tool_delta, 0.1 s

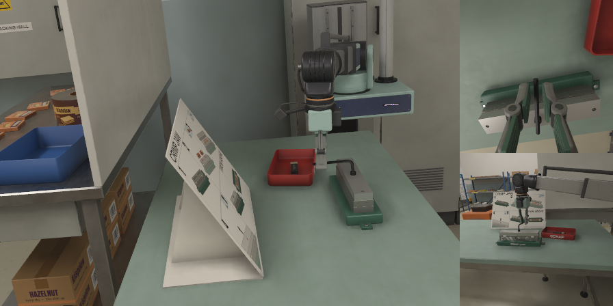R 177 450 1148, -1 100 0, 19 0 98, 16. Base. Camera 557, -3 34 94, 100 9 0

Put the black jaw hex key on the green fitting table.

R484499498500514500500 B500500500
